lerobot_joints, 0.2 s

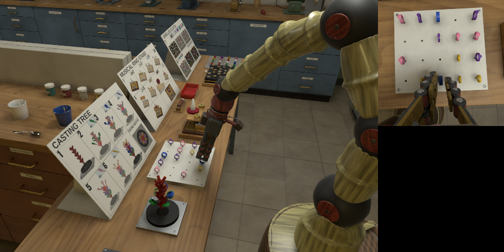R joints 38 -8 32 112 16 34 -50, 426 -260 910, 24 0 -97, -1 -100 0, 16. Torso joints 108. Base. Camera 281 589 1594, 19 -81 -55, -97 -23 0
{"j1.pos": 38.4, "j2.pos": -7.9, "j3.pos": 32.0, "j4.pos": 111.6, "j5.pos": 15.6, "j6.pos": 34.1, "j7.pos": -50.2, "grip.pos": 12, "t1.pos": 108.1, "forward.pos": 0.0, "left.pos": 0.0, "turn_left.pos": 0.0}

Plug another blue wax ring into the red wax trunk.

{"j1.pos": 38.4, "j2.pos": -7.5, "j3.pos": 32.5, "j4.pos": 111.6, "j5.pos": 15.9, "j6.pos": 33.3, "j7.pos": -50.5, "grip.pos": 12, "t1.pos": 108.1, "forward.pos": 0.0, "left.pos": 0.0, "turn_left.pos": 0.0}
